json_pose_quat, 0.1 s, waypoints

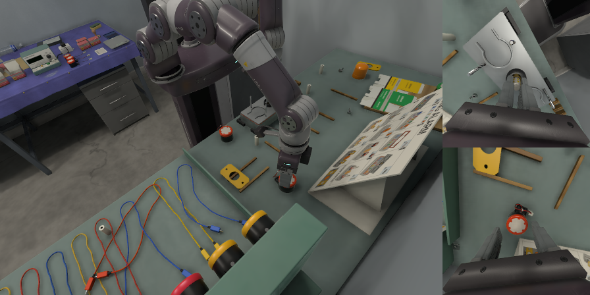R 573 -137 76, 0 1 -100, -45 89 1, 63. L 303 85 84, 1 0 -100, -71 70 0, 16. Base. Camera 764 -455 618, -56 34 -75, 63 76 -13
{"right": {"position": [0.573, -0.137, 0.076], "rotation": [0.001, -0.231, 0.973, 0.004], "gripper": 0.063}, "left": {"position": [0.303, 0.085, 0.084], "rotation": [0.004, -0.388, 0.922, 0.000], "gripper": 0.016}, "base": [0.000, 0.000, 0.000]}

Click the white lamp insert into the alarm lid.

{"right": {"position": [0.574, -0.137, 0.075], "rotation": [0.000, -0.231, 0.973, 0.004]}, "left": {"position": [0.303, 0.085, 0.080], "rotation": [0.003, -0.395, 0.919, 0.000], "gripper": 0.000}}
